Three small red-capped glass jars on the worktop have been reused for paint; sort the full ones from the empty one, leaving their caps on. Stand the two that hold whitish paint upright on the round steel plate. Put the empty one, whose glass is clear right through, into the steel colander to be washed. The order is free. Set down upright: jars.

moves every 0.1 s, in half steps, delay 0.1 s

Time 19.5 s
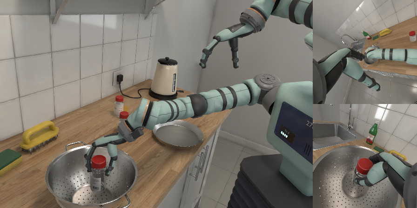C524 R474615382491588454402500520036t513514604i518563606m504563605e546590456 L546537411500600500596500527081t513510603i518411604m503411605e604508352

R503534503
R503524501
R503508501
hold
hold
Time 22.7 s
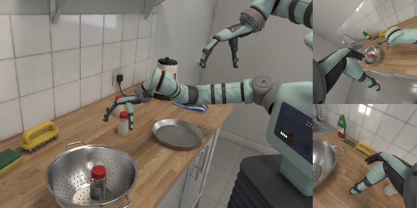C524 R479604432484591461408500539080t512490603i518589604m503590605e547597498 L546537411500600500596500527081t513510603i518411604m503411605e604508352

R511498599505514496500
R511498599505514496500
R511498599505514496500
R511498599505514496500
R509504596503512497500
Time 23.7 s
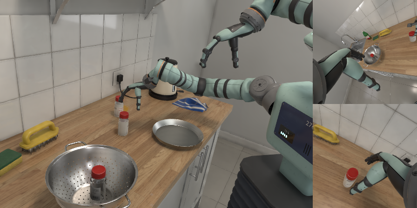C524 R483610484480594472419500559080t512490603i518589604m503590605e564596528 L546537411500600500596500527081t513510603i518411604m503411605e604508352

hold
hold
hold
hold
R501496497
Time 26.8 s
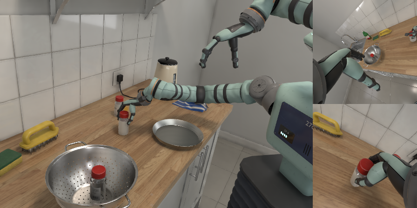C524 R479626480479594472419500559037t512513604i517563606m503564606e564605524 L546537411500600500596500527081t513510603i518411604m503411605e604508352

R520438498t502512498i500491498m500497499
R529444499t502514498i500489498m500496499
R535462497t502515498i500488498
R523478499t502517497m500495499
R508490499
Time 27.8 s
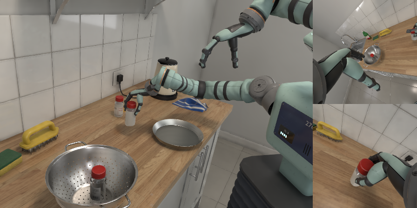C524 R487614479480594472418500558036t512514605i518563605m503563605e564599527 L546537411500600500596500527081t513510603i518411604m503411605e604508352

R577496499500470500500
R579496498499466498500
R575496497501464497500
R570496497502464499500
R568496495500464500500
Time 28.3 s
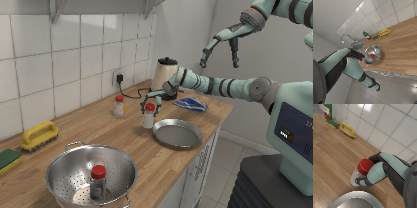C524 R507614479489594468405500531036t512514605i518563605m503563605e577597540 L546537411500600500596500527081t513510603i518411604m503411605e604508352

R566496498499464498500
R566498498499462498500e551512522
R568500497500462500500e552520517
R573504498500464500500e553520515
R575510497502466499500e552524513
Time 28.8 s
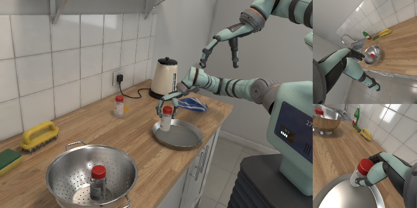C524 R525615478500594466400499497036t512514605i518563605m503563605e592599547 L546537411500600500596500527081t513510603i518411604m503411605e604508352

R568518495501470497500
R556526497499474498500
R535532497500484500500
R518536496
R508528498
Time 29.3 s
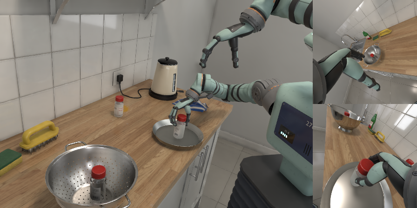C524 R539622477508594467403500476036t512514605i518563605m503563605e605607548 L546537411500600500596500527081t513510603i518411604m503411605e604508352

R504518499
R502508499
hold
hold
hold
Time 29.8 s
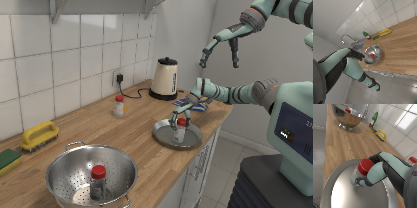C524 R539627477508594467403500476036t512514605i518563605m503563605e607610547 L546537411500600500596500527081t513510603i518411604m503411605e604508352

Rt502513498i499491498m501497499
R502496499t501504500i500497500m500499500
Rt500499500i500501500m500501500
Ri500501500m500502500
R503492497t500499500i500502500m500502500
R502482499t500498500i500502500m500503500
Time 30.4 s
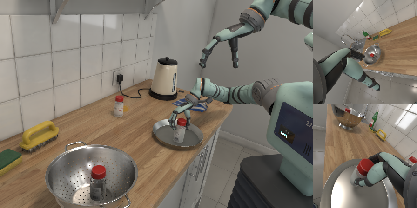C524 R539627477509594467403500476040t513512605i518564605m503564605e607610547 L546537411500600500596500527081t513510603i518411604m503411605e604508352

R500460506t500495500i500506500m500506500e490478507
R495440516t500490500i500511500m500511500e488462514
R477430533500510500500t500486500i500515500m500515500e485452517
R458432545500522500500t500484499i500517500m500517500e480450515
R442452550500530500500t500487498i500513499m500515500e477460507
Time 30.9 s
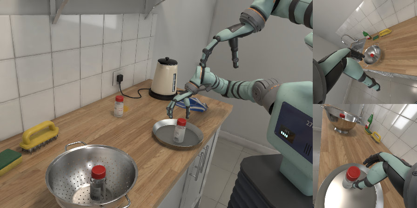C524 R535613483507594467402500481065t513500605i518578606m503577606e604602550 L546537411500600500596500527081t513510603i518411604m503411605e604508352

R432474549500536500500i500508498e475472502
R431486547501538502500
R434494544501538502500
R437496541501538502500
R439498538501538502500
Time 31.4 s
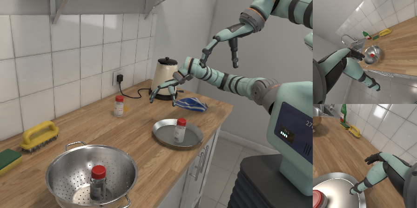C524 R516608496496594466401501514080t512490603i518588604m503590606e598593551 L546537411500600500596500527081t513510603i518411604m503411605e604508352

R441498538501538502500e467488489
R441498538503538501500
R439498538503538501500
R437498539501538502500
R435498540501538502500
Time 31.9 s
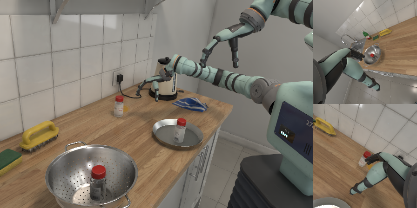C524 R498608508484594470412501548080t512490603i518589604m503590606e589588548 L546537411500600500596500527081t513510603i518411604m503411605e604508352

R434500542503538501500
R428502544503536501500
R425504543501534502500
R434510536501528502500
R449516525503518501500
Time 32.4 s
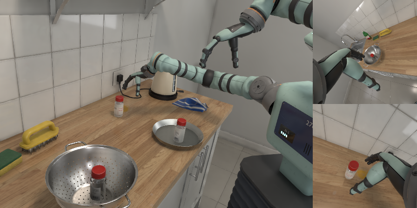C524 R478609521475594476433501574080t512490603i518589604m503590606e574588540 L546537411500600500596500527081t513510603i518411604m503411605e604508352

R475510512503510501500
R494502502
hold
hold
hold
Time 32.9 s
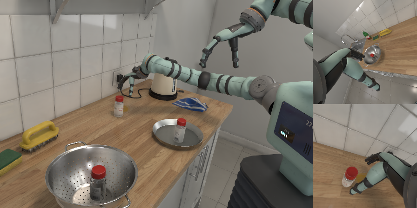C524 R473612524473594478438501579080t512490603i518589604m503590606e569590536 L546537411500600500596500527081t513510603i518411604m503411605e604508352

hold
hold
hold
hold
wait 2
R495522491t500510502i499490502m500495500
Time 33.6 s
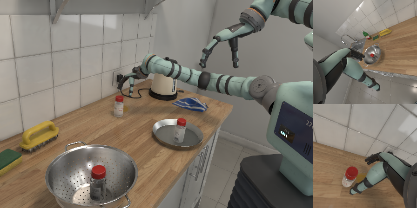C524 R473612524473594479438500579080t512490603i518589604m503590606e569590536 L546537411500600500596500527081t513510603i518411604m503411605e604508352

R487548485t500516502i499484502m500489500
R484556482501500502500t500516501i500484501m500489500
R486554483t500511500i500488500m500489500
R492540488t500509500i500489500m500489500
R496526493t500512500i500488500m500488500
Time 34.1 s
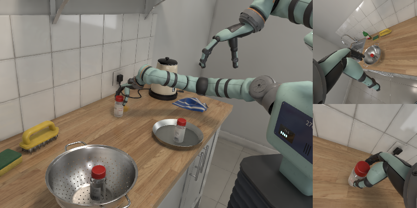C524 R469624520473594479438500579056t513506605i518572605m503578606e567596532 L546537411500600500596500527081t513510603i518411604m503411605e604508352

R501510496t500514500i500488500m500488500
R503500497i500496500m500488500
Rt500497500i500501500m500487500
Rt501501499i500496499m500495499
Rt501508498i500492498m500499498
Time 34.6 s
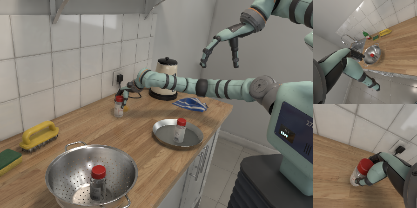C524 R468628520473594479438500579038t512512605i518564606m503562607e567598531 L546537411500600500596500527081t513510603i518411604m503411605e604508352

R501496497t501518497i499489498m500500498
R502482499t500517497i499492498m500500499
R504466499t501515498
R511450496i500490498m500497499
R521438493i500489498
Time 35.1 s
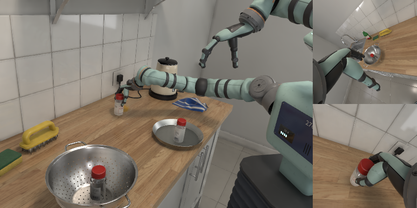C524 R468624520473594479438500579036t512514604i517563605m503563605e566597531 L546537411500600500596500527081t513510603i518411604m503411605e604508352

R530444490t502516497i500488498m500496499
R534460487t502518496i499487497
R523478493
Rm501496499
hold
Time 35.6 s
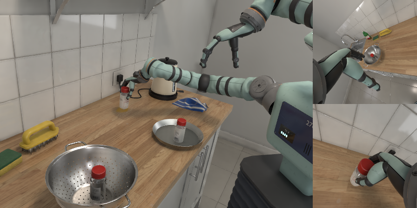C524 R474614518473594479438499579036t511515604i517563605m503563605e569593535 L546537411500600500596500527081t513510603i518411604m503411605e604508352

hold
R534494489500492500500
R567494479500482500500
R584494475500472500500
R588494474500468500500
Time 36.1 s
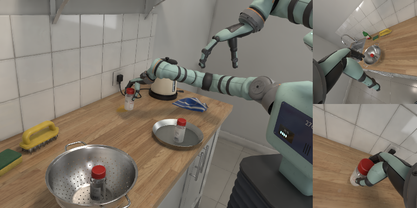C524 R483615515474594477431499573036t511515604i517563605m504563605e574592539 L546537411500600500596500527081t513510603i518411604m503411605e604508352

R586496473499466498500
R580496475499464498500e563492534
R576496476499464498500e562500529
R576496476499464498500e557508522
R576496476500464500500
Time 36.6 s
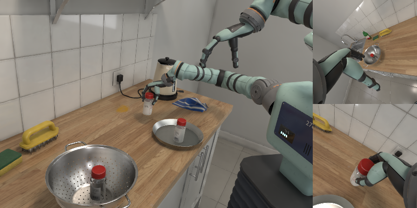C524 R503614508482594470413499550036t511515604i517563605m504563605e593589550 L546537411500600500596500527081t513510603i518411604m503411605e604508352

R576496476500464500500
R578498475499464498500
R580500475499464498500
R579506473500466500500
R576512474502470499500
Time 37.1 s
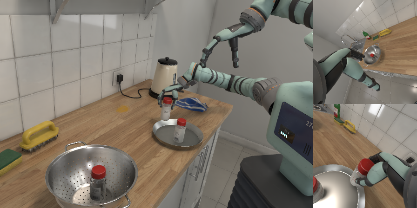C524 R524615502493594466402499518036t511515604i517563605m504563605e608595553 L546537411500600500596500527081t513510603i518411604m503411605e604508352

R567520479501476497500
R553526483499482498500e543538490
R532532490t503517497
R515534495500496500500
R506526498
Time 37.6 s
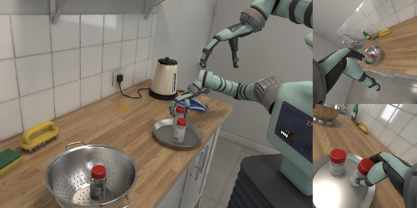C524 R539623496500594466400499499036t512514604i517563605m504563605e621604551 L546537411500600500596500527081t513510603i518411604m503411605e604508352

R501516497
R501506497
hold
hold
Rt501509499i500493499m500498500
Rt500501500i500499500m500499500
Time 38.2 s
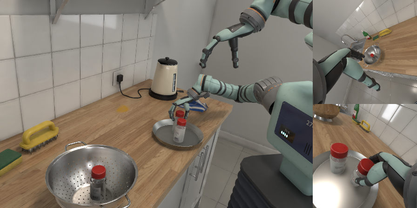C524 R539627496500594466400500498036t512514605i518563605m504563605e622607550 L546537411500600500596500527081t513510603i518411604m503411605e604508352

Rt500499500i500501500m500501500
R502494499t500499500i500502500m500502500
R502490499t500498500i500502500m500503500
R502484499t500498500i500503500m500503500
R503468503t501492500i500508500m500508500
R503448510t501488500i500513500m500513500
R502430514t501484500i500517500m500517500
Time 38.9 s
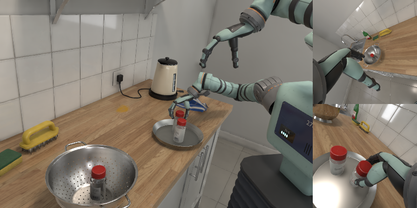C524 R539623497500594466400500499045t512510605i518568605m504567605e622604551 L546537411500600500596500527081t513510603i518411604m503411605e604508352

R503418516t500483498i500514499m500518500e486452515
R502414514t500489498i500510499e483456512
R502416512i500506499
R502428508
R503444503
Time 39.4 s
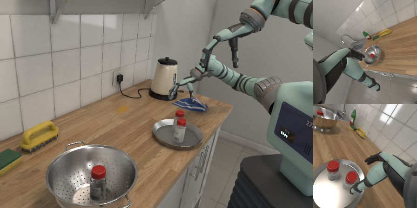C524 R539602501500594466400500499080t513490603i518588604m503589605e618591555 L546537411500600500596500527081t513510603i518411604m503411605e604508352

R503466501
hold
hold
hold
hold
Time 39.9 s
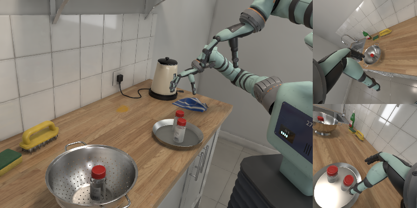C524 R539595502500594466400500499080t513490603i518588605m503590605e617586556 L546537411500600500596500527081t513510603i518411604m503411605e604508352

hold
hold
hold
hold
hold
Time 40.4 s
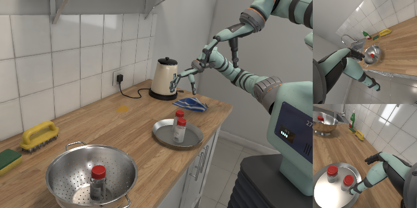C524 R539595502500594466400500498080t513490603i518588605m503590605e617587556 L546537411500600500596500527081t513510603i518411604m503411605e604508352

done
